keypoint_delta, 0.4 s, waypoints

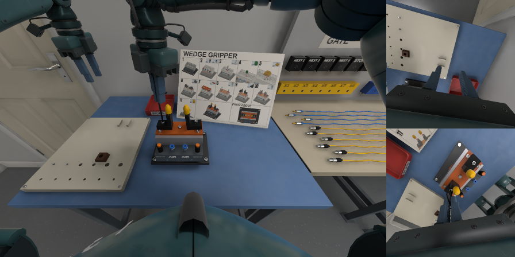R -92 180 318, -4 100 -4, 77 1 -64, 4. L -359 177 470, 0 100 0, 0 0 100, 43. Base. Head 0 43. Camera 1245, 0 68 73, 100 0 0

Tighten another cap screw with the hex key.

R505501491511500515477500506 L500500500500500501499500501 B500500500
